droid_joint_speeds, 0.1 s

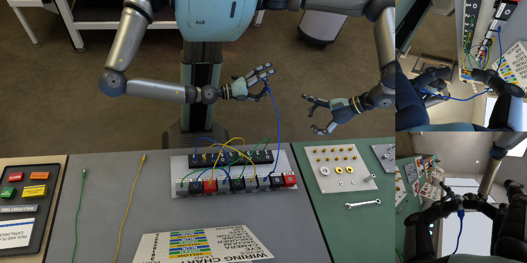R joints 58 29 -108 117 23 9 41, 336 201 392, 0 99 17, -17 -16 97, 6, tips 0 -14 128, 23 78 145, 0 9 130, -23 79 145. L joints 108 66 -119 89 -73 47 -65, 476 344 337, -18 -61 -77, 98 -5 -18, 32, tips 0 26 129, 23 -103 129, 0 -24 131, -23 -101 131. Torso joints 847. Base. Camera 975 -169 1049, -56 10 -83, 9 99 5

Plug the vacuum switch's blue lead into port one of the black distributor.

[-0.21, -0.26, -0.13, -0.42, 0.20, 0.40, -0.74, 1.00, 0.000, 0.000, 0.000, 0.000, 0.000, 0.000, 0.000, 0.000, 0.000, 0.000, 0.000, 0.000, 0.14, 0.35, -0.04, 0.48, -0.41, -0.21, -0.10, 0.74, 0.000, 0.000, 0.000, 0.000, 0.000, 0.000, 0.000, 0.000, 0.000, 0.000, 0.000, 0.000, 0.000, 0.000, 0.000, 0.00]
